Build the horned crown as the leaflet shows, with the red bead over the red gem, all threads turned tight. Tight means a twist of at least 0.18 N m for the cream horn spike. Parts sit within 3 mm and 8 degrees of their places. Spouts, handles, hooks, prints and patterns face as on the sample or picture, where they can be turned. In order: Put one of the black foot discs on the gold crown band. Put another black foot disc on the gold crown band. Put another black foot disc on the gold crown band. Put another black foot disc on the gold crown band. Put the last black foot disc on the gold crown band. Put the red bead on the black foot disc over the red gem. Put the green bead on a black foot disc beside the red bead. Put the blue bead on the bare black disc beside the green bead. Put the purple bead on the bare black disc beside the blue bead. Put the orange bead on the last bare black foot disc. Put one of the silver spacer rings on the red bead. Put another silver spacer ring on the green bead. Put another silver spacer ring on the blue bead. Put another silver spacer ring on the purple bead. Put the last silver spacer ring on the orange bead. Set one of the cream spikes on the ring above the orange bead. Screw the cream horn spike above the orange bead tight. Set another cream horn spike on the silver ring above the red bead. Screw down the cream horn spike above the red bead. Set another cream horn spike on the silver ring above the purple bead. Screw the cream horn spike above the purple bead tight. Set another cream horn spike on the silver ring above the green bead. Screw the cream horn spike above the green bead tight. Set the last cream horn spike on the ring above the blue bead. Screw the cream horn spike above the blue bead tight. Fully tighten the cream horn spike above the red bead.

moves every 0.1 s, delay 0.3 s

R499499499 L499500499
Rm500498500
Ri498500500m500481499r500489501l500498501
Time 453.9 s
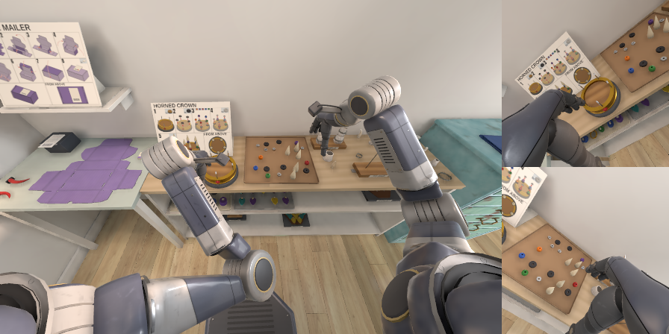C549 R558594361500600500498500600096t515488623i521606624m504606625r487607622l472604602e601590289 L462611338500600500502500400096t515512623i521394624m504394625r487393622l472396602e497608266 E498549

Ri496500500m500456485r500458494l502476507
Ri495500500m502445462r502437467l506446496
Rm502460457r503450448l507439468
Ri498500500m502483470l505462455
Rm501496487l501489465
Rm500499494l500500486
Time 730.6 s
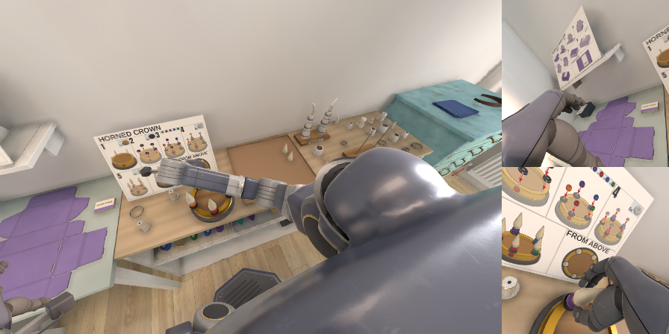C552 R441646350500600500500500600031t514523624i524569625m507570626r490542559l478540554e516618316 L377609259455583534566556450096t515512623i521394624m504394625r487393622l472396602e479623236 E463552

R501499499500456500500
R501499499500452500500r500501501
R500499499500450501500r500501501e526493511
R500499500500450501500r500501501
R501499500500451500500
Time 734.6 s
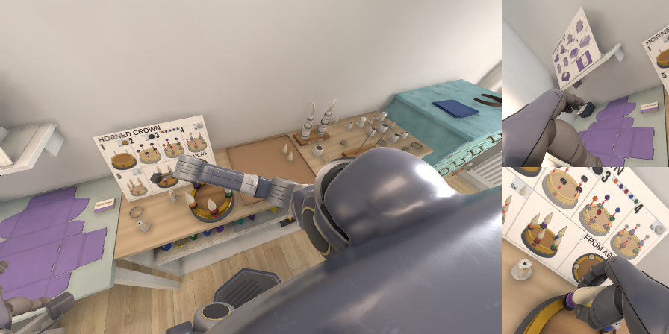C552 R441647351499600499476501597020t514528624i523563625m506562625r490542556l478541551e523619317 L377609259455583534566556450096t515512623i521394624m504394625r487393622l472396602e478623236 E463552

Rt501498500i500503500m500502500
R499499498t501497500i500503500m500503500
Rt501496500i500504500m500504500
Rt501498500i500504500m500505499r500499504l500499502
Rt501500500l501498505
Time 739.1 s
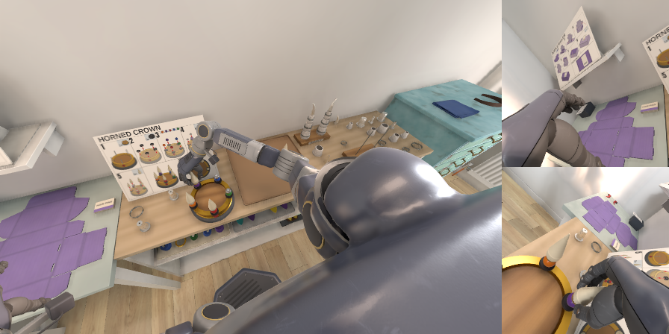C552 R441647350500600500408500461020t514528625i525563626m506562625r490541557l479541552e533605331 L377609259455583534566556450096t515512623i521394624m504394625r487393622l472396602e479623236 E463552

R500500498500549500500
R500500498500550499500
R499500497500551499500
R499500498500551499500e465502495
R499500498500551499500
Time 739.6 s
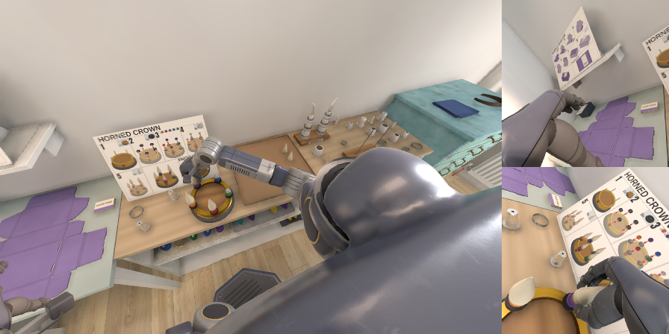C552 R441647350500600500414500550020t514528625i525563626m506562625r490543556l478541551e538616321 L377609259455583534566556450096t515512623i521394624m504394625r487393622l472396602e478623236 E463552

R499500498501543499500
R499499498501532499500t505513497i498493498m500494498
R499499498500519499500t502505499i499497499m500498499
Rt500499500i500501500m500501500
Rt500498500i500502500m500502500
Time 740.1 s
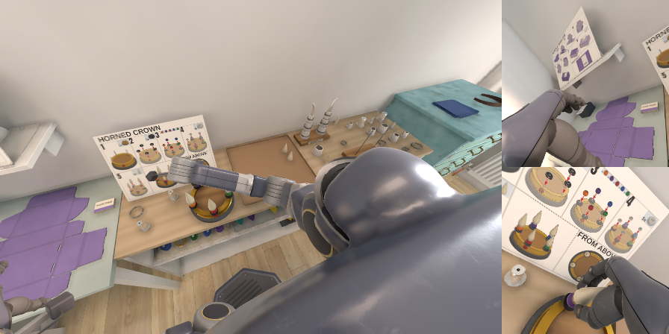C552 R441647351499600500487500599020t514528624i524562626m506562625r490543556l478541551e521618318 L377609259455583534566556450096t515512623i521394624m504394625r487393622l472396602e478623236 E463552

Rt500497500i500503500m500503500
Rt500496500i500504500m500503500
Rt501497500i500505500m500505500r500498504l500500502
Rt501499500l500499503
Rr500498507l501498506
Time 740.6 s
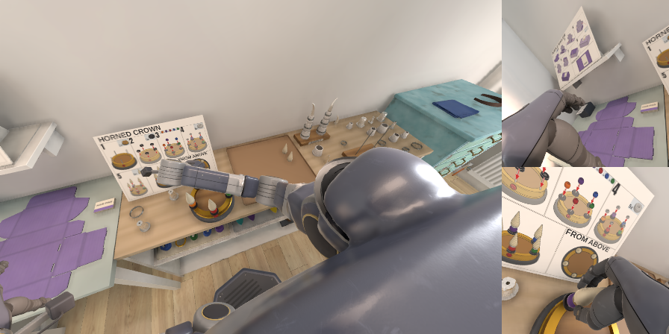C552 R441647350500600500504500600025t514525625i524565626m506566626r490543556l478541551e516617318 L377609259455583534566556450096t515512623i521394624m504394625r487393622l472396602e478623236 E463552

Rt501501500
Rr500500504l500500503
R501500499500491500500m500499500r500500502l500500502e508500504
R501500499500480500500r500500502l500500502
R501499500500467500500
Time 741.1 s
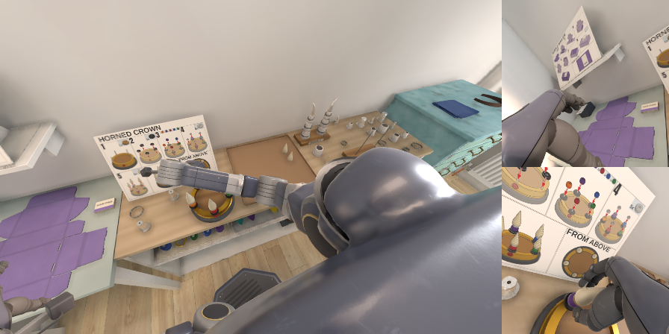C552 R441647350500600500503500600032t514523625i524570626m506570626r490541563l479539557e516617318 L377609259455583534566556450096t515512623i521394624m504394625r487393622l472396602e479623236 E463552

R501499499500456500500e536504502
R501500499500450501500
R501499499500449501500
R500499499500449501500e526488514
R500499500500449501500
